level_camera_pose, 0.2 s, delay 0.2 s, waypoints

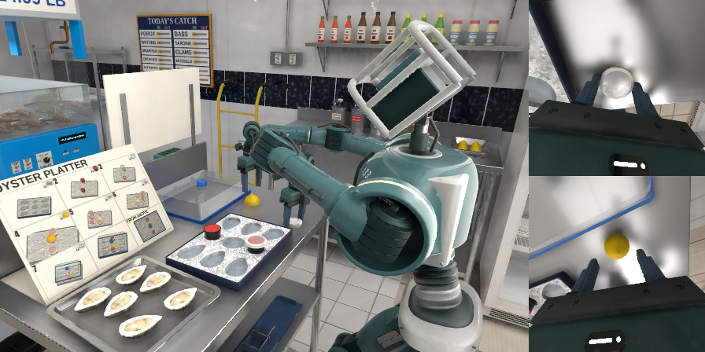R -37 507 1272, 1 100 -1, 62 0 78, 67. L 107 558 1103, -7 99 8, 75 0 67, 57. Base. Camera 576, 1 34 94, 100 -2 0
R491627568501600499562500578067 L527640526493599508575500567057 B500500500

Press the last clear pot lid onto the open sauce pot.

R491627568501600499562500579067 L526634525493600507574501567052
